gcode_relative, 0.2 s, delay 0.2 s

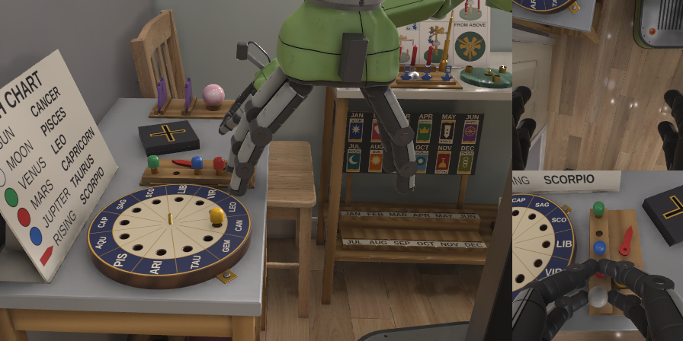R 491 -116 103, 62 -11 -78, -18 -98 0, 0, tips 18 -6 146, 18 7 146, -18 17 147, -18 -17 147. L 453 312 254, 5 -6 -100, -100 2 -6, 126, tips 18 74 147, 18 -74 147, -18 -74 147, -18 74 147. Camera 563 709 474, -12 -87 -47, -99 13 0

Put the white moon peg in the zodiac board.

T1 G91 G1 X29.0 Y32.1 Z11.5 A0.1 B1.3 C3.9 S0.0
